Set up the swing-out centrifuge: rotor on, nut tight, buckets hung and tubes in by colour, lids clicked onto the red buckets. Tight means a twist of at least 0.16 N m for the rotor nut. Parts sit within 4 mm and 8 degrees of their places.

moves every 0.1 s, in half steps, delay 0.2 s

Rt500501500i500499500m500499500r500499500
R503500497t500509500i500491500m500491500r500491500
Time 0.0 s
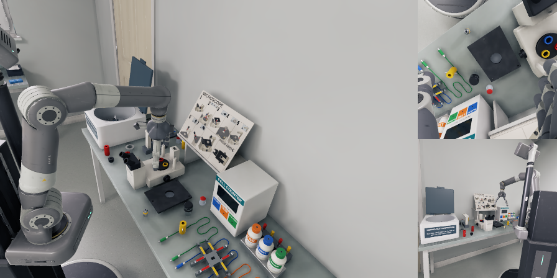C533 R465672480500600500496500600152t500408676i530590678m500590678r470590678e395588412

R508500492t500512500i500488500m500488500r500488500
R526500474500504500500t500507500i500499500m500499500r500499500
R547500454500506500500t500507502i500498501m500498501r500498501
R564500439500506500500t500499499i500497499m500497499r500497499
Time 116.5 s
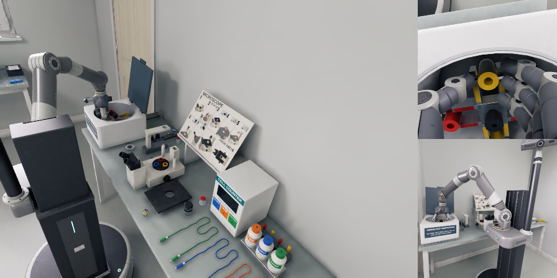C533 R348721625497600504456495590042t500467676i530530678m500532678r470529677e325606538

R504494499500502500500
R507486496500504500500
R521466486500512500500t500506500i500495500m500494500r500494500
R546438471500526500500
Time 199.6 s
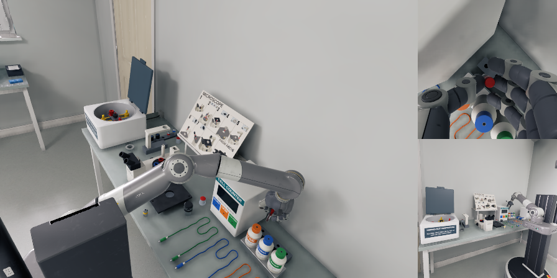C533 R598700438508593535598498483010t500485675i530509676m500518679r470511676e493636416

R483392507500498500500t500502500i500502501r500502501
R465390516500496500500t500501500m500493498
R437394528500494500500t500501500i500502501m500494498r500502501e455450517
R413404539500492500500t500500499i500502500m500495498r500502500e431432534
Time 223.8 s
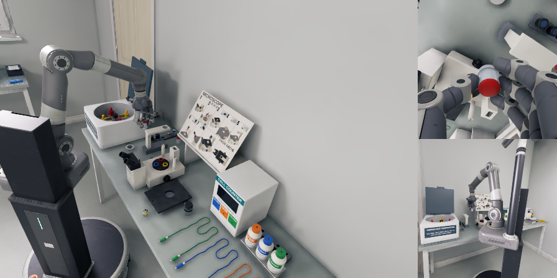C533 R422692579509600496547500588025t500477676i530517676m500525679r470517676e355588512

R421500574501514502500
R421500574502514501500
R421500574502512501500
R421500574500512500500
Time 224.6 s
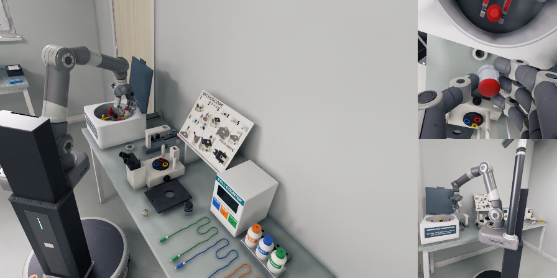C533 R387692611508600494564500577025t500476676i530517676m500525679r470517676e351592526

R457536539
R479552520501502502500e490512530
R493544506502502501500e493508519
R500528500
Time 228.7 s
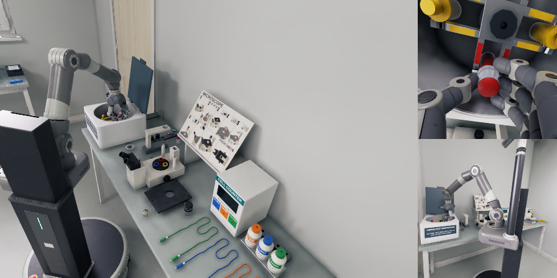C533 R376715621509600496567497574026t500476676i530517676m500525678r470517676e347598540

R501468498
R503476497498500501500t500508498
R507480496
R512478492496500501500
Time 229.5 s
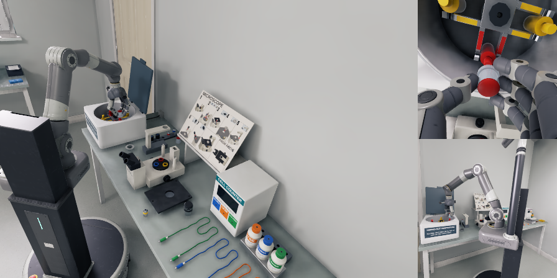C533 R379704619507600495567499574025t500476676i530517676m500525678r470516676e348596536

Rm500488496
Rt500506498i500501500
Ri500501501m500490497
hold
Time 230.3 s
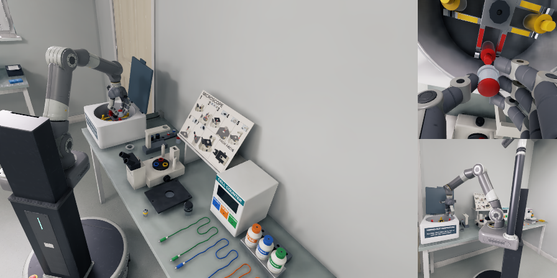C533 R379703619507600495567499574026t500476676i530518677m500525679r470517677e348596535

R496514499519500517500t500506499m500489497
R498520499524500520500t500507498r500499500
R498526501524500518500
R498528501518500514500m500491497
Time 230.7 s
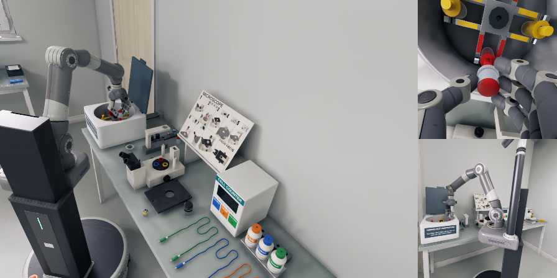C533 R378707619496600508567497574026t500475676i530518677m500524679r470518677e351594531

R498530499510500507500t500506498r500501500
R500524500t500505499
R500516500i500501500m500491498
R500512500
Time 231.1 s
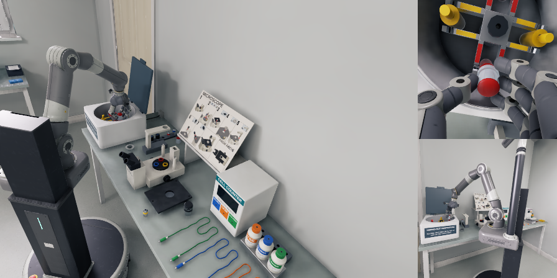C533 R378713620489598517567495574026t500476676i530518677m500525679r470518677e353594530

R500514500m500490497
R500512500m500492497
R499508498t500505498
R500506500m500492498
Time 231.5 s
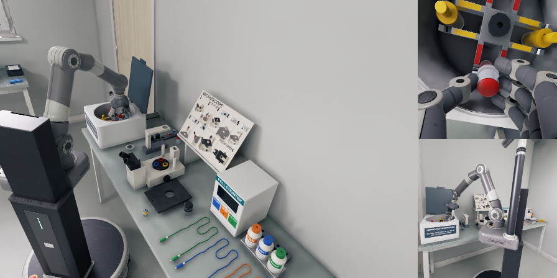C533 R378715620489598517567495574026t500475677i530519677m500524679r470518677e353594531

R499504502m500491498
Rt500506498m500490497
R497502503t500507498i500499500m500489497r500499500
R497504505495500497500
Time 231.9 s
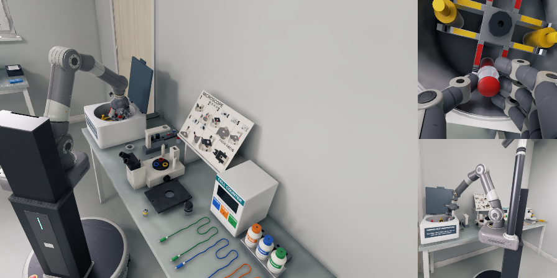C533 R377716620489598517567495574026t500476676i530519677m500525679r470518677e353594532

R495506505490500494500
R495506505487500491500t500507498
R497506503487500489500m500490497
R499508502487500489500t500506498
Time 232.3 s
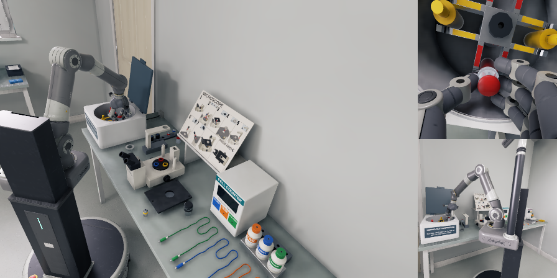C533 R377717621492599512567496574025t500476676i530518677m500525679r470518677e352596535

R499510502489500491500
Rm500491498
Rm500489497
Rt500507498i500499499
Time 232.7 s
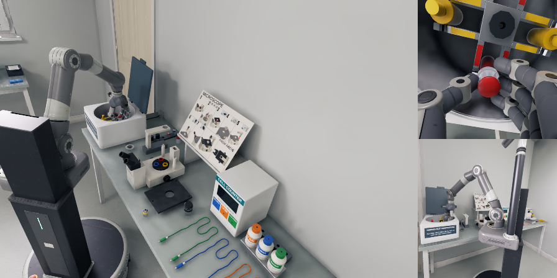C533 R377717621499600504567498574025t500476676i530518677m500525678r470518677e350597538

Rr500499499
Rt500508498m500488497
R499504498
R499498498t500509498i500499500r500499500
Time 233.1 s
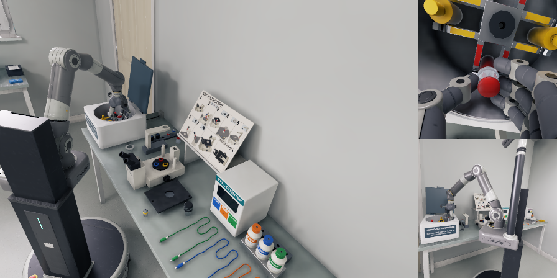C533 R377717621499600504567497574025t500476676i530517676m500525678r470517677e350597538

R500486500t500509497
R500470500t500509497m500487496
R502464499t500507498m500489497
R502466499498500499500t500506499i500501501r500501501
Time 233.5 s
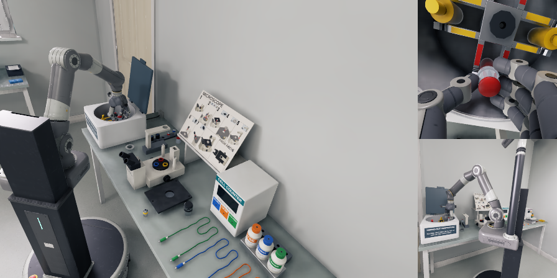C533 R377715621499600504567498574025t500477676i530516676m500525679r470516676e349597537

R502472499495500497500t500505499i500502501m500490497
R503478497495500495500t500504498r500502500
R509476493492500492500t500503499i500502501m500491498r500502500
R510474493489500491500t500502499m500492498r500502500
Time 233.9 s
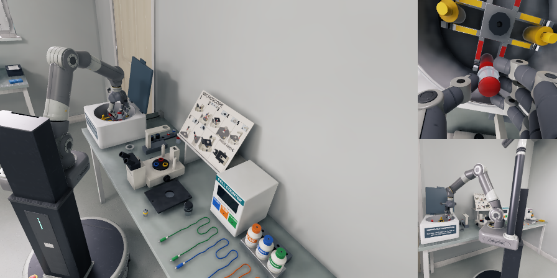C533 R377708621501600502567498574026t500476676i530517677m500525679r470517677e349596535

R507480494490500493500t500504499m500491497
R503490497495500495500
R501496498497500497500t500506498i500500499
Rm500491498r500499500
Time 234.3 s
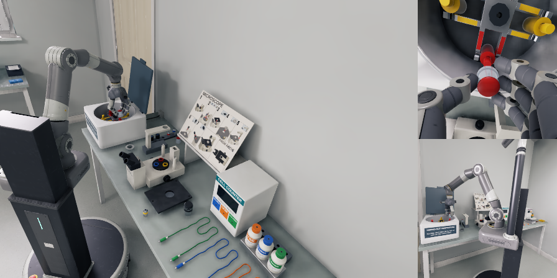C533 R379703619507600495567499574026t500475676i530519678m500524679r470519677e347596535

Rt500507498
Rt500508498i500499500
Rm500489497r500499500
hold
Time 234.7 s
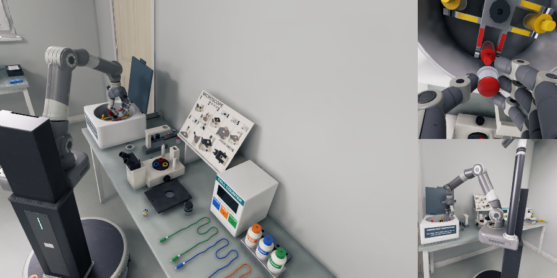C533 R379703619508600494567499574026t500476676i530518677m500525679r470518677e347596536

R500502500502500501500t500506498m500491497
R500502500504500505500t500504498i500501500r500501500
R502506499511500509500t500503499m500492497
R500512500517500516500i500502500r500502500
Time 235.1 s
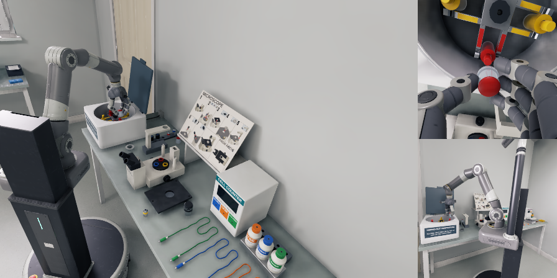C533 R379703619507600495567499574026t500476676i530517677m500525679r470517677e348596535

R499514498522500521500t500505498i500501500m500491497r500501500
R499514498527500522500t500508498i500499500m500490497r500499500
R499518498524500520500t500510497i500497499m500489497r500497499
R499522498522500519500t500511496
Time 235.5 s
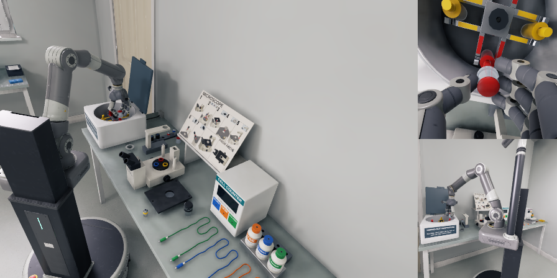C533 R378707619492599511567497574026t500475676i530519677m500524679r470519677e351593529

R500528500516502514500t500509497m500488497
R502528499508502508500t500507498m500489497
R499522498i500501500m500489497r500501500
R500514500t500506499i500501501
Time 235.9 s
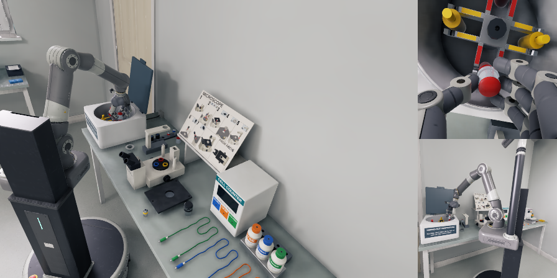C533 R378712619483596523568495573025t500477676i530516676m500525679r470516676e355593528

R499512498m500490497
R500514500t500505498
R500514500t500505498i500501500
R500510500t500503499m500491497r500501501
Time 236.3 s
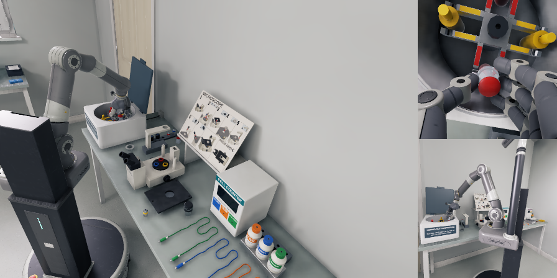C533 R378715619482596523568495573026t500476676i530517677m500525679r470517676e355594530

R500504500502500499500
R499504502t500505499m500489497
R497504503
R497504505m500490497r500499499
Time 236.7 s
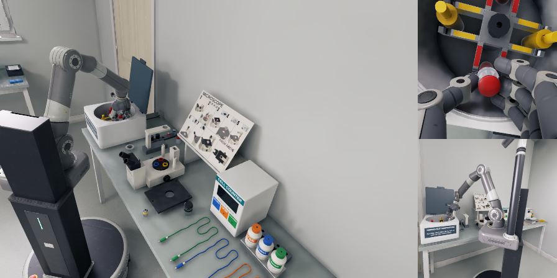C533 R378716619483596523568494573026t500476676i530518677m500525679r470518677e355594530

R497504505495500497500m500491497r500500499
R497504505490500494500
R495506504487500491500
R497508503487500489500t500506498m500489497r500500501
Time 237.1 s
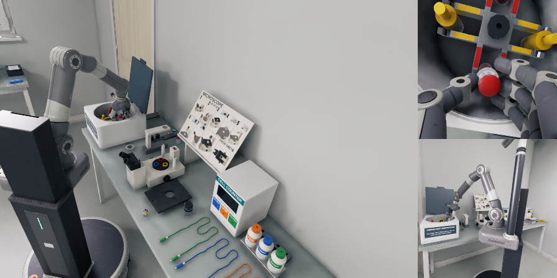C533 R378717620484597520568496573026t500476676i530518677m500525679r470518676e355595532

R497508503487500489500i500499500
R497510503489500491500
R498510501492500494500m500490497
R500508500
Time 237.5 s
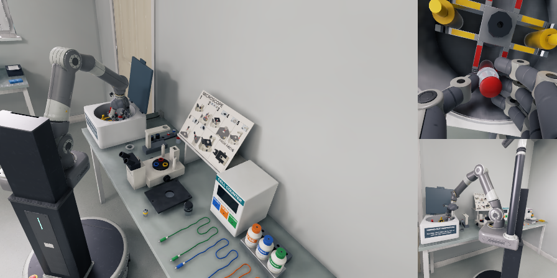C533 R377717621491599512568497574025t500477676i530518677m500526679r470518677e352596535

Rt500504499
Rm500488497
hold
R500506500t500505499m500487496
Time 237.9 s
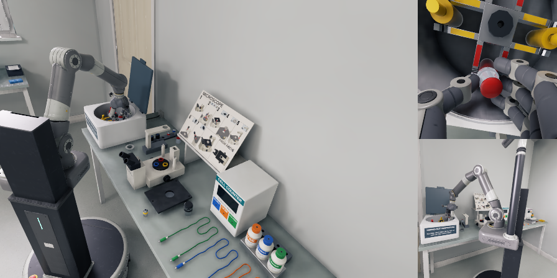C533 R377717621492599510568498574025t500477675i530517677m500526679r470518677e352596536

R498502501
R498496501
R498490501
R498490501496500495500
R497492503493500490500m500489497
R491494507491500484500
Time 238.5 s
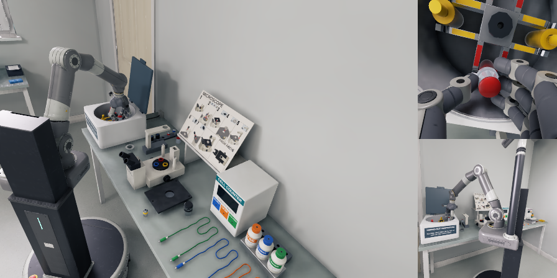C533 R377716621495600508568498574025t500476676i530517677m500525678r470518677e351596536

R491496507488500480500t500506498m500491497
R493496506491500484500i500501500
R495498505495500491500t500505499
R500500500497500497500m500490497
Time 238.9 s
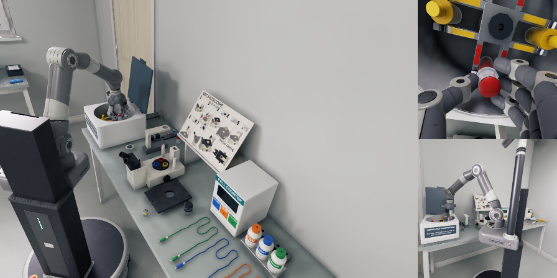C533 R375715622507600501567494574026t500476676i530518677m500525678r470518677e346597538

R499500498498500499500
R500500500
hold
Rm500492498r500501500
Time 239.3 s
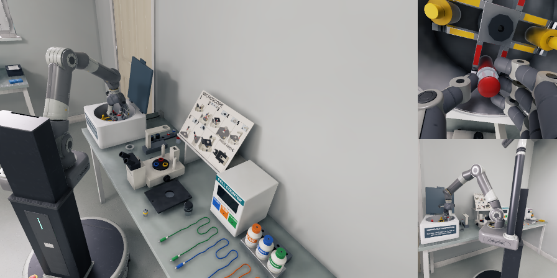C533 R375715622508600500567495574026t500475676i530518677m500524678r470518677e345598539

R502504499501498502500
R502508499t500505498
R502508499499500502500m500491498
R500506500
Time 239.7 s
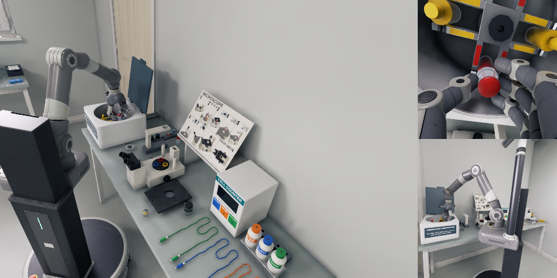C533 R376716622507600500566495575026t500475676i530518677m500525678r470518677e346598539

R499504498t500506498m500490497
R501502498t500507498i500499500r500499500
R501502498m500490497
R503502497
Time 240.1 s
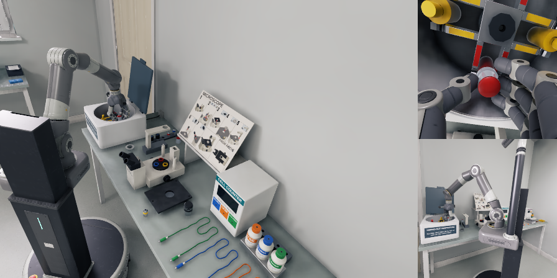C533 R376717622506600500567496574026t500475676i530518677m500524679r470518677e346598540

hold
R503500497m500491498
Rt500506498i500501500
hold
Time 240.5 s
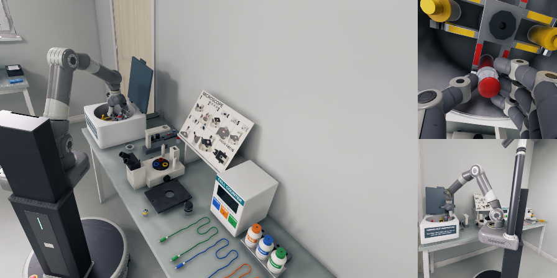C533 R376717621506600500567496574026t500476676i530517677m500524679r470518677e346598540

Rt500505499r500501500
Rm500491497
hold
R498500501501500496500
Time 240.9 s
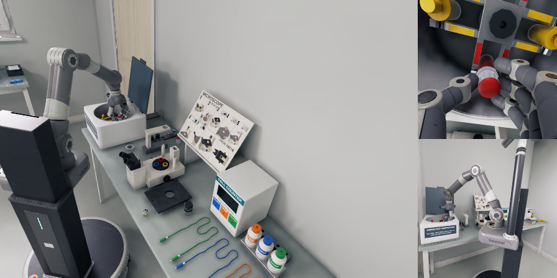C533 R377717621506600500567496574026t500475676i530518677m500524679r470518677e346598540

R496500501502500493500m500492498
R497498503502500493500
R499500502498500494500t500505498
hold
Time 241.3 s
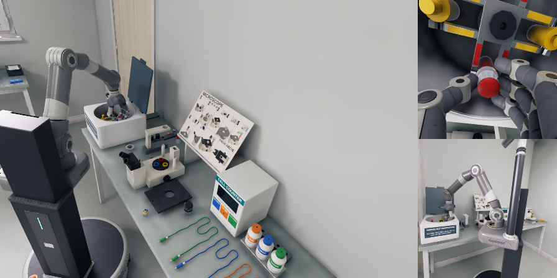C533 R376717621510599501566493574026t500475677i530518677m500524679r470518677e345598539

hold
hold
Rt500506498m500491497r500499500
Rt500507498i500499500m500490497
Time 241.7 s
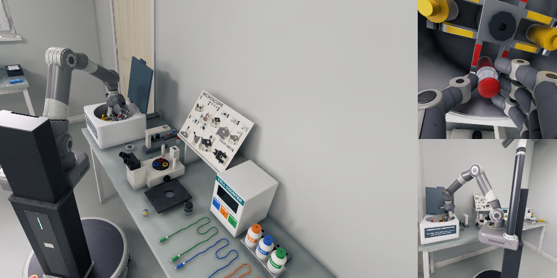C533 R376717621511599500566493574026t500475676i530518677m500524679r470519677e345598540

hold
R500498500498500501500
R501496502497500503500m500491497
R501496502496500501500
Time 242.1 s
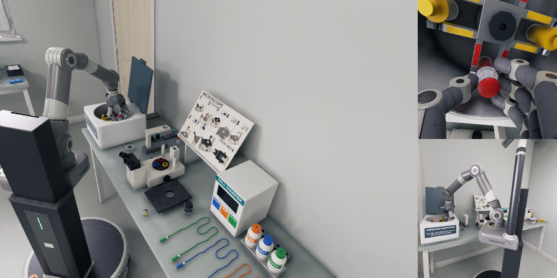C533 R376717622511599499566494574025t500475676i530518677m500524679r470518677e345598540

R498496501t500506498i500501500
R498498501497500497500m500492498
R501502502r500501500
R501506502m500491497
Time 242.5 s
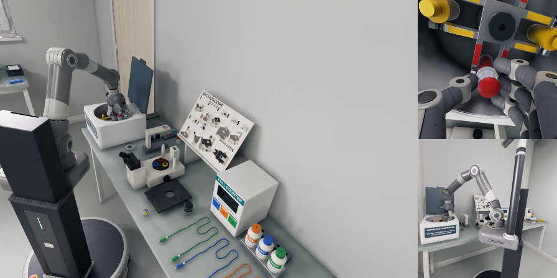C533 R376716622511599497566495575026t500475676i530518677m500524679r470518677e344599541

R500504500
hold
Rt500507498i500499500m500490497r500499500
Rt500508498
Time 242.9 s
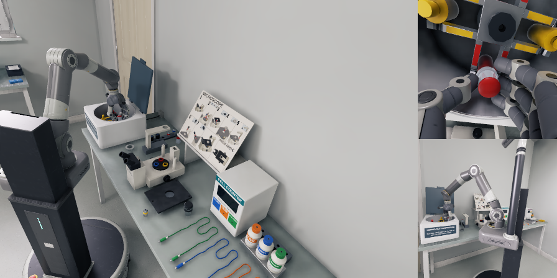C533 R376717622512599496566495575025t500476676i530518677m500524679r470518677e344599542

hold
Rt500507498
Rt500506498m500491498
R499502498501500502500
R501502498t500505499i500501500m500492498r500501500
